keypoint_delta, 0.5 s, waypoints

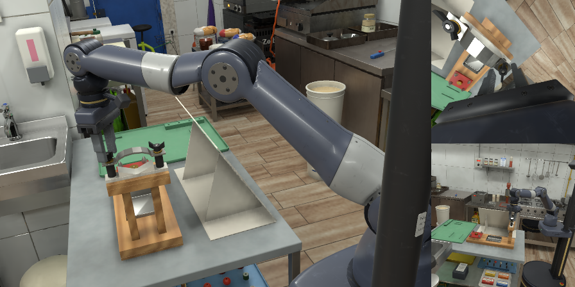R -288 410 846, 0 100 -1, -25 -1 -97, 37. Base. Camera 1556, -4 43 90, 100 8 0

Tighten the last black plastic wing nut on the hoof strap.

R501477500460499496540500505 B500500500
